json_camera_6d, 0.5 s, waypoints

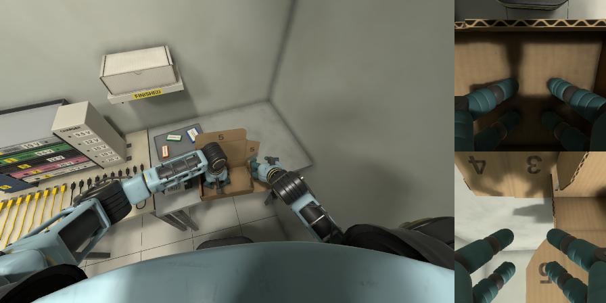R 134 49 635, -12 -21 97, -99 14 -9, 30, tips 19 -23 131, 19 23 131, -19 23 131, -19 -23 131. L -43 133 703, -1 54 84, -99 13 -9, 26, tips 19 24 130, 19 -18 129, -19 -18 129, -19 20 129. Base. Head -7 57. Camera 1480, 0 -54 -84
{"right": {"position": [0.134, 0.049, 0.635], "rotation": [0.122, 0.968, 0.219, -0.986, 0.144, -0.089], "gripper": 0.030, "thumb": [0.019, -0.023, 0.131], "index": [0.019, 0.023, 0.131], "middle": [-0.019, 0.023, 0.131], "ring": [-0.019, -0.023, 0.131]}, "left": {"position": [-0.043, 0.133, 0.703], "rotation": [0.157, 0.830, -0.536, -0.988, 0.127, -0.091], "gripper": 0.026, "thumb": [0.019, 0.024, 0.130], "index": [0.019, -0.018, 0.129], "middle": [-0.019, -0.018, 0.129], "ring": [-0.019, 0.020, 0.129]}, "base": [0.000, 0.000, 0.000], "head": [-0.117, 1.001]}

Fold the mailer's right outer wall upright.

{"right": {"position": [0.138, 0.054, 0.654], "rotation": [0.067, 0.997, -0.032, -0.938, 0.052, -0.344], "gripper": 0.010, "thumb": [0.019, -0.014, 0.131], "index": [0.019, 0.014, 0.131], "middle": [-0.019, 0.014, 0.131], "ring": [-0.019, -0.014, 0.131]}, "left": {"position": [-0.044, 0.140, 0.712], "rotation": [0.161, 0.831, -0.532, -0.987, 0.136, -0.085], "gripper": 0.044, "thumb": [0.019, 0.027, 0.132], "index": [0.019, -0.032, 0.132], "middle": [-0.019, -0.035, 0.132], "ring": [-0.019, 0.032, 0.133]}, "base": [0.000, 0.000, 0.000], "head": [-0.117, 1.001]}
